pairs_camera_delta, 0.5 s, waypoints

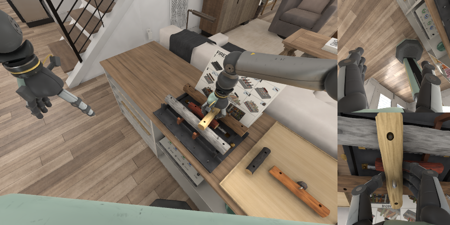R 226 7 756, -2 59 81, -76 -53 37, 32, tips 0 -25 144, 23 25 146, 0 25 146, -23 25 147. L -315 -6 444, 0 61 80, 100 7 -5, 126, tips 0 76 145, 23 -74 147, 0 -74 147, -23 -74 147. Base. Camera 732, 0 -60 -80

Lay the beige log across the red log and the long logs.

R: position x=+0 y=+1 z=+1 grip=+10 thumb thumb_x=+0 thumb_y=-6 thumb_z=+0 index index_x=+0 index_y=+7 index_z=+0 middle middle_x=+0 middle_y=+7 middle_z=+0 ring ring_x=+0 ring_y=+7 ring_z=+0 | L: position x=+0 y=+0 z=+0 | base forward=+0 left=+0 turn_left=+0.0
